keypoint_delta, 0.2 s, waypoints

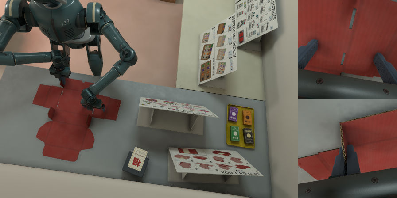R -445 1273 577, -6 95 -31, 98 1 -18, 3. L -239 1298 420, 0 100 0, 98 0 -19, 110. Base. Camera 1313, 7 93 35, 100 -8 0

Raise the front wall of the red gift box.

R494493472504510541512510539 L500510499505500502496500502 B500500500
